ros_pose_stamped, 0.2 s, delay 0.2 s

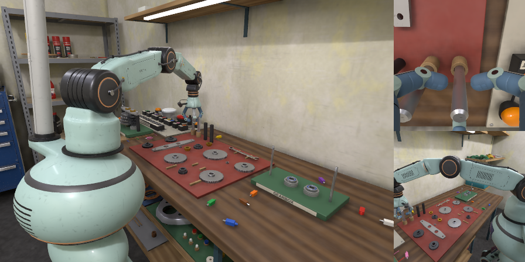R 665 181 884, 0 0 -100, 70 71 0, 30, tips 0 -24 133, 20 12 132, -20 11 133. Base. Camera -362 -630 1246, 76 58 -30, 61 -79 1
pose: {position: {x: 0.6649, y: 0.1813, z: 0.8840}, orientation: {x: 0.380, y: 0.925, z: -0.001, w: 0.001}}
gripper: {position: 0.0302}
thumb: {thumb_x: 0.0000, thumb_y: -0.0235, thumb_z: 0.1329}
index: {index_x: 0.0200, index_y: 0.0117, index_z: 0.1324}
middle: {middle_x: -0.0195, middle_y: 0.0113, middle_z: 0.1328}
base: {forward: 0.0000, left: 0.0000, turn_left: 0.000}

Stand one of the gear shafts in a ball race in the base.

pose: {position: {x: 0.6652, y: 0.1813, z: 0.8837}, orientation: {x: 0.380, y: 0.925, z: 0.000, w: 0.002}}
gripper: {position: 0.0187}
thumb: {thumb_x: 0.0000, thumb_y: -0.0165, thumb_z: 0.1329}
index: {index_x: 0.0160, index_y: 0.0097, index_z: 0.1324}
middle: {middle_x: -0.0146, middle_y: 0.0083, middle_z: 0.1328}
base: {forward: -0.0001, left: -0.0001, turn_left: 0.000}
